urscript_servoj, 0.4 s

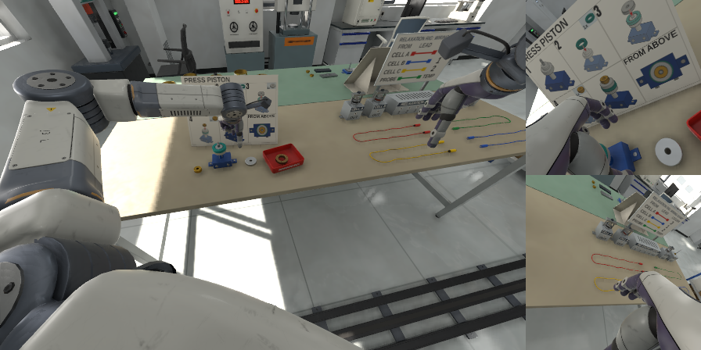R joints 88 41 -57 101 -117 100 -131, 594 -196 1137, 0 0 -100, 100 0 0, 96, tips 15 -12 123, 21 106 124, 4 106 125, -13 107 122, -28 104 102. L joints 104 54 -111 103 59 -79 94, 601 327 956, 0 0 -100, -77 -64 0, 67, tips 15 -6 124, 24 -88 125, 6 -88 125, -10 -40 66, -22 -39 60. Torso joints 663. Head 22 49. Camera 123 29 1372, 61 25 -75, 37 -93 0
servoj([1.5316, 0.7198, -0.9886, 1.7579, -2.0478, 1.7368, -2.2943]) # right
rq_move(0) # right
set_thumb([0.015, -0.012, 0.123]) # right
set_index([0.021, 0.106, 0.124]) # right
set_middle([0.004, 0.106, 0.125]) # right
set_ring([-0.013, 0.107, 0.122]) # right
set_little([-0.028, 0.104, 0.102]) # right
servoj([1.8215, 0.9403, -1.9384, 1.7953, 1.0212, -1.3784, 1.6368]) # left
rq_move(76) # left
set_thumb([0.015, -0.006, 0.124]) # left
set_index([0.024, -0.088, 0.125]) # left
set_middle([0.006, -0.088, 0.125]) # left
set_ring([-0.010, -0.040, 0.066]) # left
set_little([-0.022, -0.039, 0.060]) # left
set_torso([0.663])
set_head([0.3828, 0.8516])

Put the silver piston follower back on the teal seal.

servoj([1.5303, 0.7208, -0.9883, 1.7605, -2.0480, 1.7360, -2.2927]) # right
servoj([1.6858, 0.7842, -1.9557, 1.6939, 0.9536, -1.3502, 1.7957]) # left
rq_move(75) # left
set_index([0.024, -0.089, 0.125]) # left
set_ring([-0.010, -0.040, 0.065]) # left
set_little([-0.021, -0.039, 0.060]) # left
